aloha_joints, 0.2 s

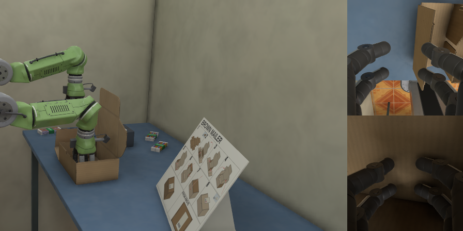R joints -15 -7 65 32 45 -101 136, 521 -20 22, 4 26 -97, -1 -97 -26, 24, tips 18 -20 147, 18 20 147, -18 19 146, -18 -19 147. L joints 6 4 69 33 54 -137 137, 560 238 146, -1 -5 -100, 1 -100 5, 36, tips 18 26 147, 18 -25 147, -18 -29 146, -18 25 147. Torso joints 719. Base. Camera 90 -1362 603, 50 83 -25, 87 -49 9
[0.105, 0.074, 1.211, 0.573, 0.947, -2.386, 2.391, 0.28, 0.018, 0.026, 0.147, 0.018, -0.025, 0.147, -0.018, -0.029, 0.146, -0.018, 0.025, 0.147, -0.254, -0.117, 1.127, 0.561, 0.793, -1.771, 2.376, 0.19, 0.018, -0.020, 0.147, 0.018, 0.020, 0.147, -0.018, 0.019, 0.146, -0.018, -0.019, 0.147, 0.719, 0.000, 0.000, 0.000]

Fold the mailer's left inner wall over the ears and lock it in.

[0.224, 0.218, 1.063, 0.508, 1.010, -2.302, 2.240, 0.42, 0.018, 0.034, 0.146, 0.018, -0.035, 0.147, -0.018, -0.036, 0.146, -0.018, 0.034, 0.146, -0.246, -0.112, 1.088, 0.558, 0.780, -1.734, 2.340, 0.35, 0.018, -0.020, 0.147, 0.018, 0.040, 0.151, -0.018, 0.051, 0.151, -0.018, -0.020, 0.147, 0.717, 0.000, 0.000, 0.000]
